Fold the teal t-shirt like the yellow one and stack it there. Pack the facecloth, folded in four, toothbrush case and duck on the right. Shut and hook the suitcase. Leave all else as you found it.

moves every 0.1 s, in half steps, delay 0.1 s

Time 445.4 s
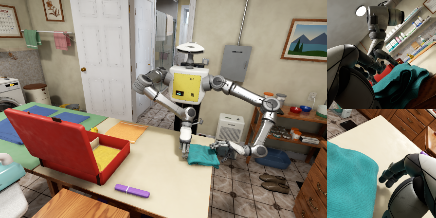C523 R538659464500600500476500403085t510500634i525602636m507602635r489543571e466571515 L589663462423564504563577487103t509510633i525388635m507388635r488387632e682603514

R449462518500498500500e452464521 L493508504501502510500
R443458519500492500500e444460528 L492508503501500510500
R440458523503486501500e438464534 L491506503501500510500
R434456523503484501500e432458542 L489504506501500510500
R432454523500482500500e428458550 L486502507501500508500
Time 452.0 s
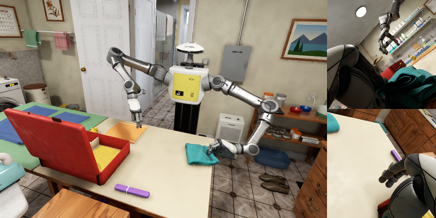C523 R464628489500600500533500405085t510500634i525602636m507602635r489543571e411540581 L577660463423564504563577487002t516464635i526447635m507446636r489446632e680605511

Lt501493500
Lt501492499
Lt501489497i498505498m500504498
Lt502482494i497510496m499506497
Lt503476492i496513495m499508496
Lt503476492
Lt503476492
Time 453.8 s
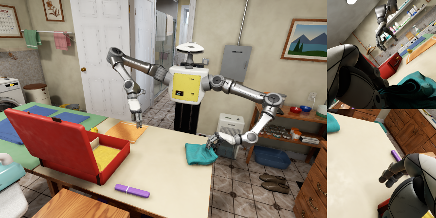C523 R464628489500600500533500405085t510500634i525602636m507602635r489543571e411540581 L574648463435576502575565487000t516463635i526448635m507447637r489449632e682590510

L479454505498498482500t503476492
L477454506498496482500t503476492
L472454505498496482500t503475492
L470454506497496480500t503475492
L468454505497498480500t503475491
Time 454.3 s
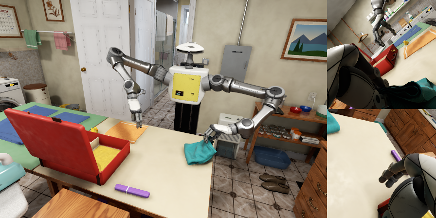C523 R464628489500600500533500405085t510500634i525602636m507602635r489543571e411540581 L568637464448585499585551489000t516463636i526448635m507447637r489449632e680577506

L466456505497498480500t503475491
L464458506497496480500t503475491
L465460508497496480500t503475491
L464462506500496481500t503475491
L464466506500494483500t503475491
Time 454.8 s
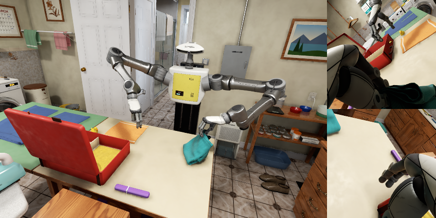C523 R464628489500600500533500405085t510500634i525602636m507602635r489543571e411540581 L559627465466594496594534492000t516463636i526448635m507447637r489449632e672563500

L462470507500492483500t503475491
L462472507500490483500t503475491
L463474504501492485500t503475491
L465476503500492487500t503475491
L466478505500492487500t503475491
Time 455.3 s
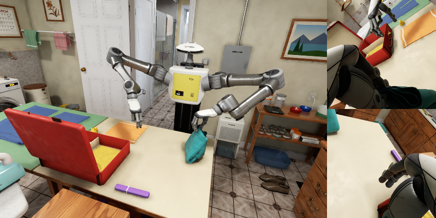C523 R464628489500600500533500405085t510500634i525602636m507602635r489543571e411540581 L551621465478597495598522498000t516463636i526448635m507447637r489449632e661548495

L468480507500494487500t503475491
L470482506500494487500t503475491
L472486505501494489500t503475491
L478488503499496492500t503475491
L488492502t503475491
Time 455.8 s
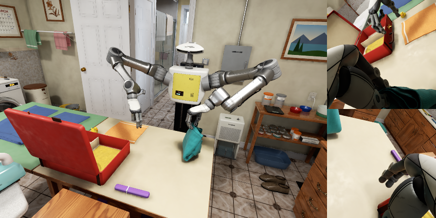C523 R464628489500600500533500405085t510500634i525602636m507602635r489543571e411540581 L543618466488599494599512504000t516463636i526448635m507447637r489449632e649536493

Lt503475491
Lt503475491
Lt503475491
Lt503475491
Lt503475491
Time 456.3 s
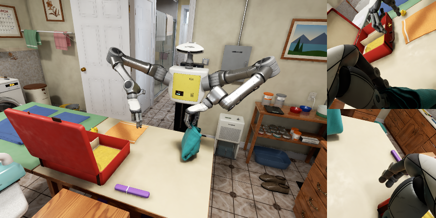C523 R464628489500600500533500405085t510500634i525602636m507602635r489543571e411540581 L543617466490599494599511504000t516463636i526448635m507447637r489449632e648535493

Lt503475491
Lt503475491
Lt503475491
Lt503475491
Lt503475491
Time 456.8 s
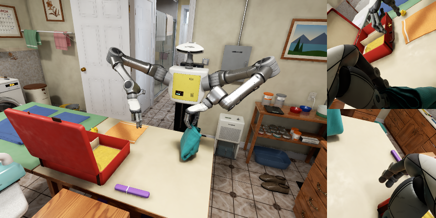C523 R464628489500600500533500405085t510500634i525602636m507602635r489543571e411540581 L543617466490599494599511504000t516463636i526448635m507447637r489449632e648535493

Lt503475491
Lt503475491
Lt503475491
Lt503475491
Lt503475491
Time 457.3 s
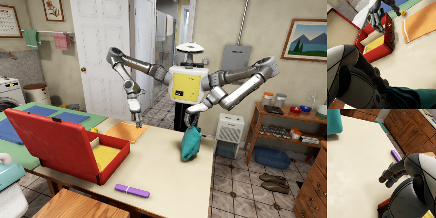C523 R464628489500600500533500405085t510500634i525602636m507602635r489543571e411540581 L543617466490599494599511504000t516463636i526448635m507447637r489449632e648535493

Lt503475491
Lt503475491
Lt503475491
Lt503475491
Lt503475491
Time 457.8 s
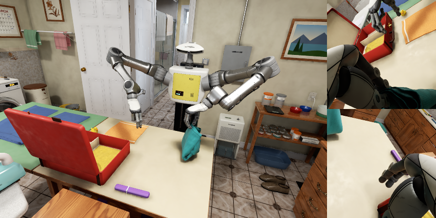C523 R464628489500600500533500405085t510500634i525602636m507602635r489543571e411540581 L543617466490599494599511504000t516463636i526448635m507447637r489449632e648535493

Lt503475491
Lt503475491
Lt503475491
Lt503475491
Lt503475491
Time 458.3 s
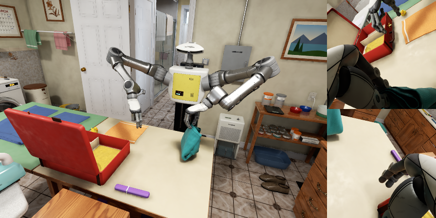C523 R464628489500600500533500405085t510500634i525602636m507602635r489543571e411540581 L543617466490599494599511504000t516463636i526448635m507447637r489449632e648535493

Lt503475491
Lt503475491
Lt503475491
Lt503475491
Lt503475491
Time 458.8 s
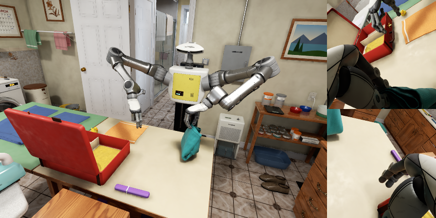C523 R464628489500600500533500405085t510500634i525602636m507602635r489543571e411540581 L543617466490599494599511504000t516463636i526448635m507447637r489449632e648535493

Lt503475491
Lt503475491
Lt503475491
Lt503475491
Lt503475491
Lt503475491
Lt503475491
Lt503475491
Lt503475491
Lt503475491
Lt503475491
L501498504t503475491e492492501
Lt503475491e482478504
Lt503475491e477468508
